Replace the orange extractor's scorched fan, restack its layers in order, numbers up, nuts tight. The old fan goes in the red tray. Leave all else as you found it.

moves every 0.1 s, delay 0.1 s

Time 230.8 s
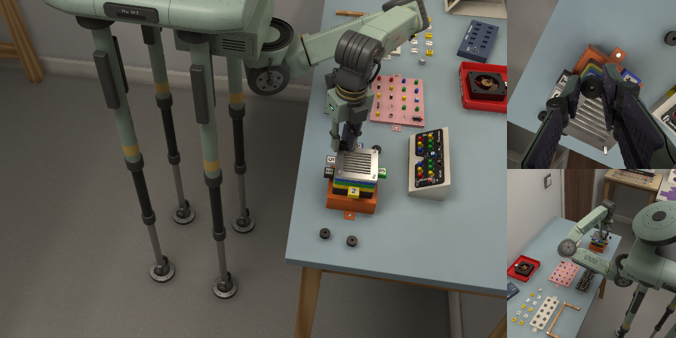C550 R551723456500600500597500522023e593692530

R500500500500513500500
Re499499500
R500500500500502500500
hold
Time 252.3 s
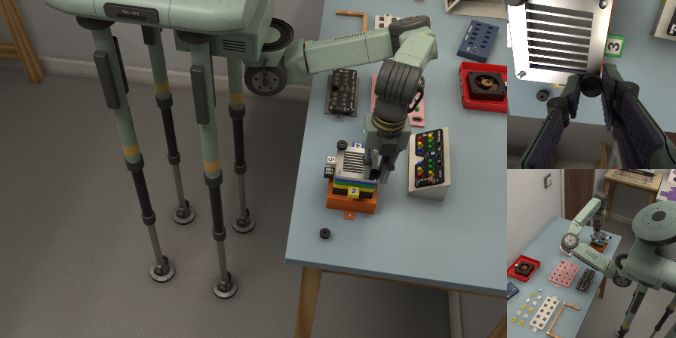C550 R566722435500600500600500491022e594697513

hold
R500500500501475500510
R500500500500450500509
R500500501500438500500
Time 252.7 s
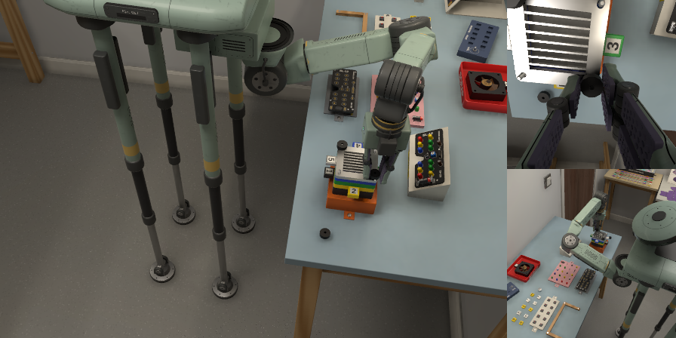C550 R566722434500600500599500514024e593693515

R500500501500438500500e489473514
R501500500500438500500
R501500499499438500500e494486506
R500500500499437500500e500499501
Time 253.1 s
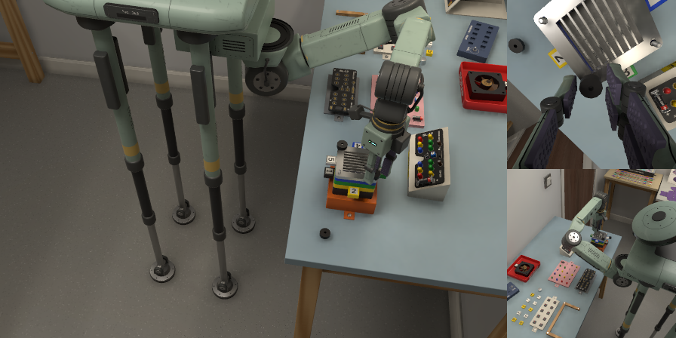C550 R566722435500600500551500586031e589684519

R500500500500438500500e499498501
R500500500500438500500e499498501
R500499500500437500500e500500500
R500500500499437500500e500500501
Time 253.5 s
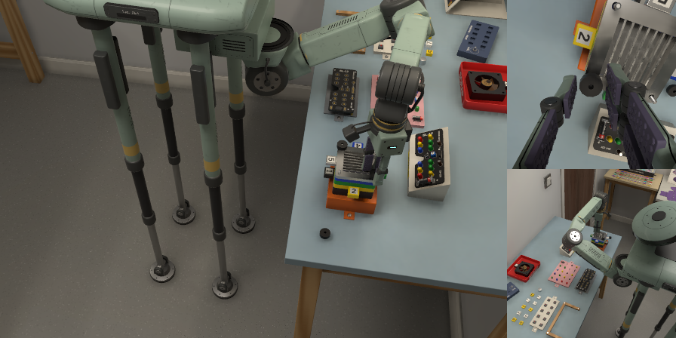C550 R566722435500600500454500589031e589683519

R500500500499438500500e500500501
R500500500500439500500e501502499
R500500500500439500500e500501499
R500501500500438500500e499499500
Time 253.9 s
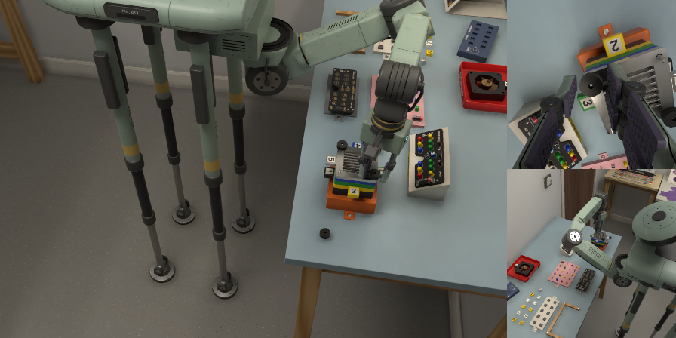C550 R566722435500600500405500532031e589684519

R500500500500437500500e501501500
R500500500500437500500e501501500
R500500500500437500500e500499501
R500500500500439500500e500501500
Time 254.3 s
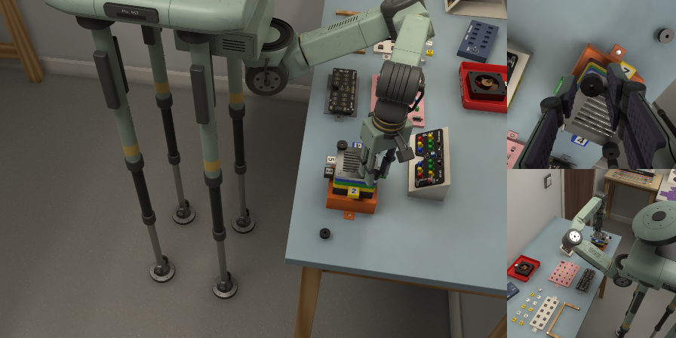C550 R566722435500600500417500445031e589683519

R500500500499439500500e501502499
R500500500500437500500e500500500
R500500500500438500500e500499500
R500500500500438500500e501502499
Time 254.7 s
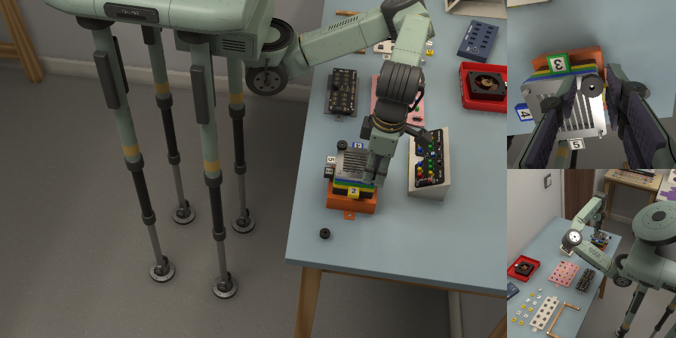C550 R566722435500600500490500400031e589683519

R500500500500446500487e500500500
R500500500500487500500
R500500500500532500500
R500500500500556500500e511526488
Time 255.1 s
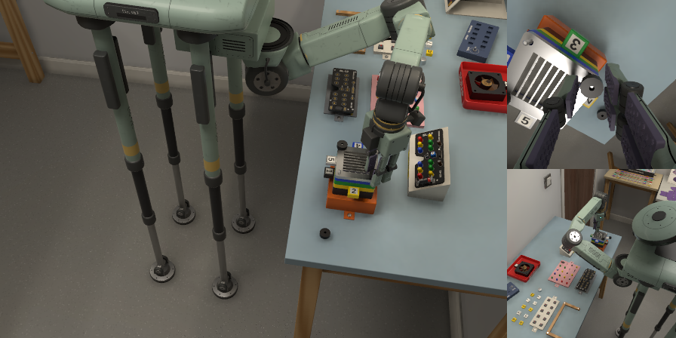C550 R566722435500600500533500406023e590686518

R500500500500562500500e510525488
R500500500500562500500e505512494
R500500500500563500493e500499500
R500500500500563500504e500500500
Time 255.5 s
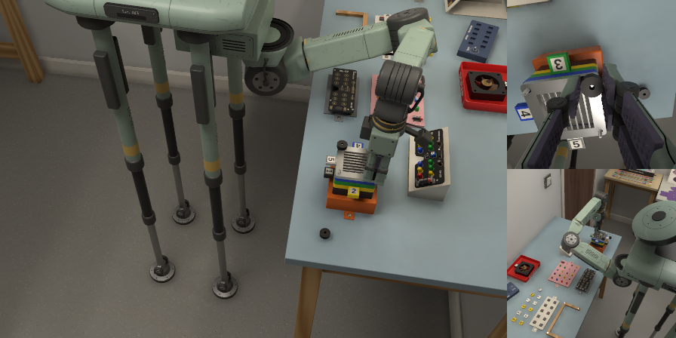C550 R566722435500600500439500421022e593692515

R500500500500563500500e500501500
R500500500500563500500e500501499
R500500500500562500500e500501499
R500500500500562500500e499498501
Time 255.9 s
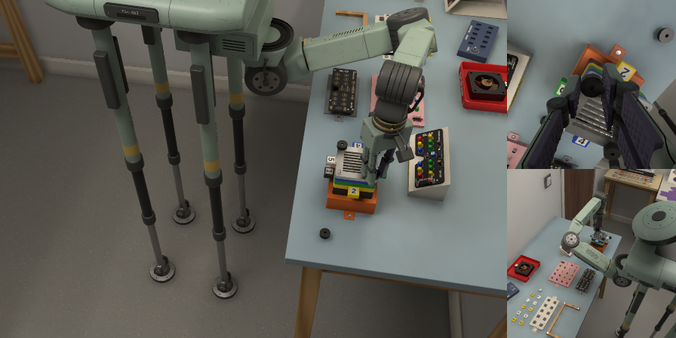C550 R566722434500600500400500499022e593693515

R500500501500562500500e500500500
R500500501500562500500e500500499
R500500501500562500500e499497501
R500500501500562500500e500500499
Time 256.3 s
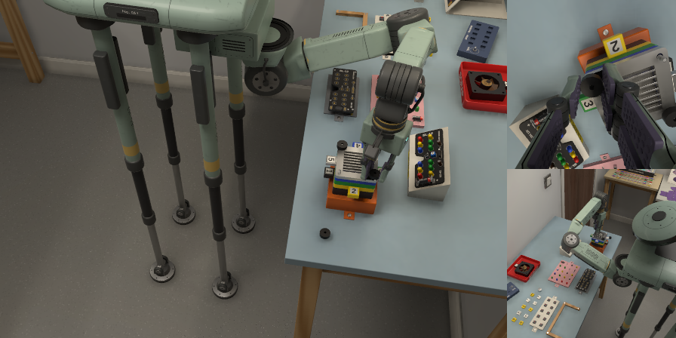C550 R566722434500600500428500569022e592692515

R500500501500563499500e500501499
R500500501500562499500e500501499
R500500501500562500500e500501499
R500500501500562500500e500499501
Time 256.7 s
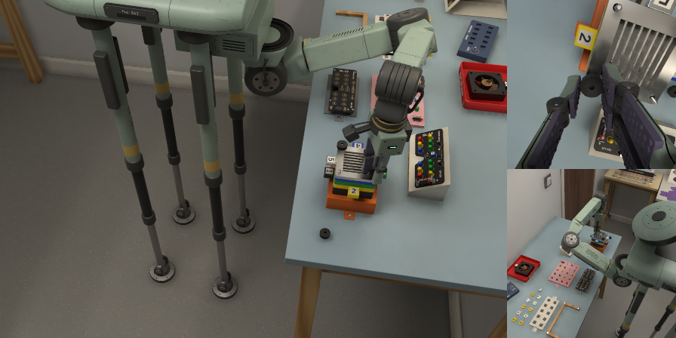C550 R566722434500600500509500600022e593693515

R500500501500563500500e500500500
R500500501500561500500e500500500
R500500501500562500500e499497501
R500500501500563499500e501502498
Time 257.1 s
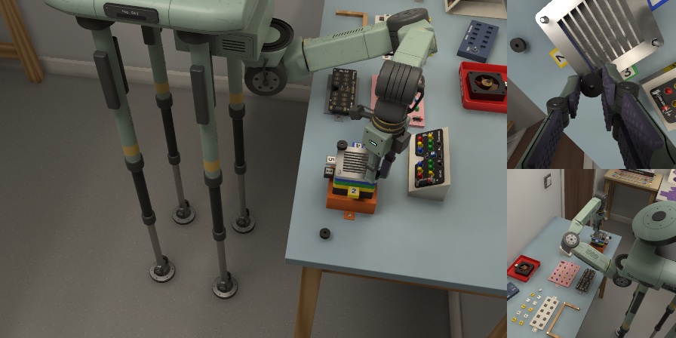C550 R566722435500600500583500555022e593692515

R501500500500558499500
R501500500501537500500
hold
hold
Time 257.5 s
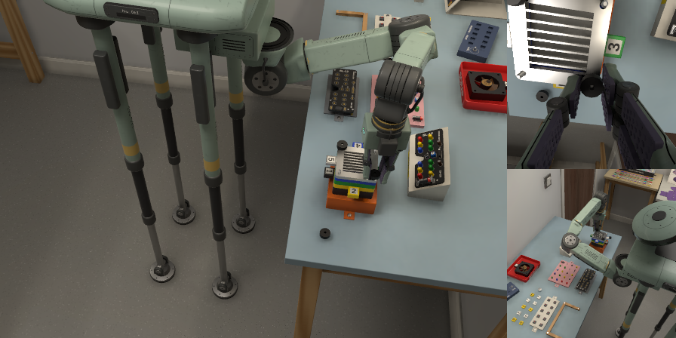C550 R566722435500600500600500491022e594696513

R500500500500500500500
R500500500500496500510
R500500500500475500509
R500500500500452500500
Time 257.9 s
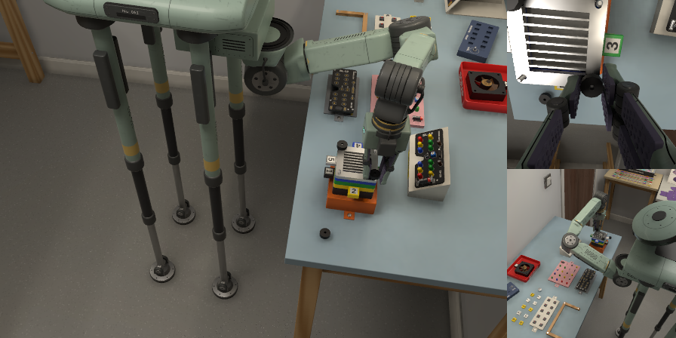C550 R566722435500600500600500496024e593695514

R500500500500440499500e490473514
R500500500500439500500
R500500500499438500500
R501500500499437500500e494487507
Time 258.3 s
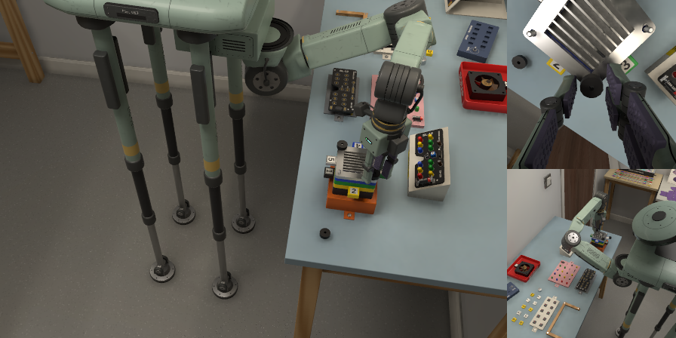C550 R566723434500600500560500580031e589684519

R500500501500439500500e500499501
R500500500500438500500e501501500
R500500500500437500500e499499500
R500499500500438500500e500501500
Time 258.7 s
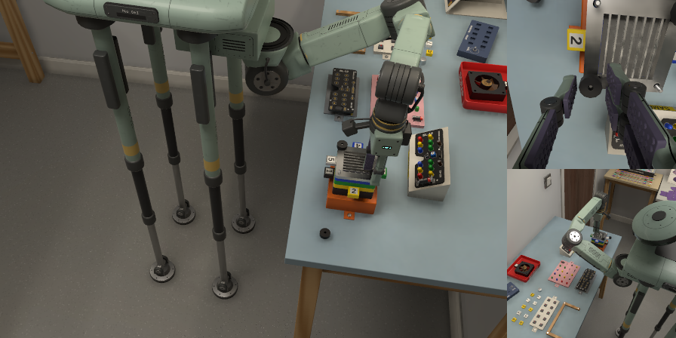C550 R566723435500600500487500599031e589683519

R500500500499438500500e501503500
R500500500499438500500e500500500
R500500500500437500500e501501500
R500500500500438500500e501502498
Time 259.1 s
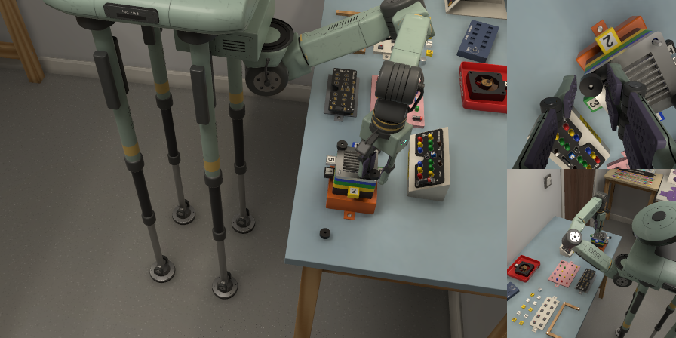C550 R566722435500600500414500551031e589684519

R500501499500438500500e500500500
R500500500500437500500e499499500
R500499500500439500500e501501499
R500500500500439500500e501501500
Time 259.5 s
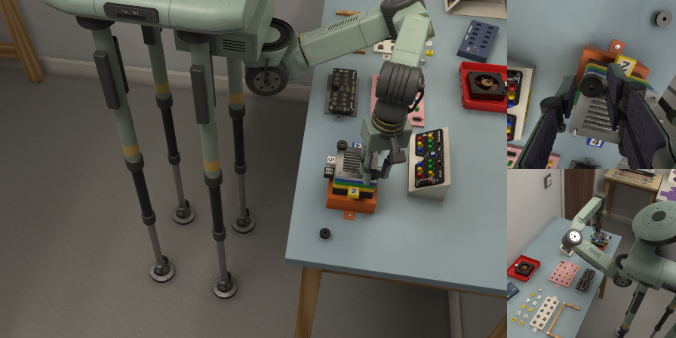C550 R566722435500600500406500465031e589684519

R500500500500437500500e500499501
R500500501500438500500e500501500
R500500500500438500500e501502500
R500500500500437500500e499499500
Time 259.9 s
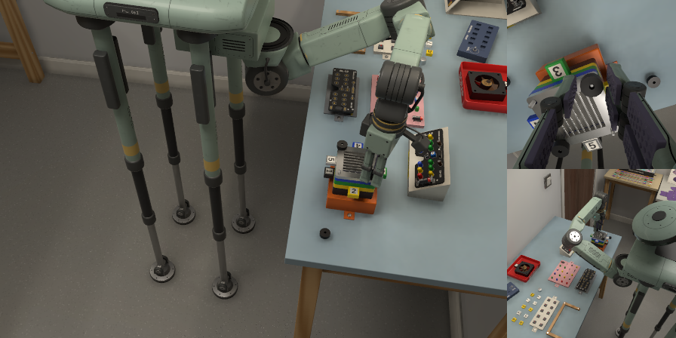C550 R566722435500600500469500405031e589684519

R500500500500438500500e499498500
R500500500500446500481e498497501
R500500500500488500500
R500500500500533500500
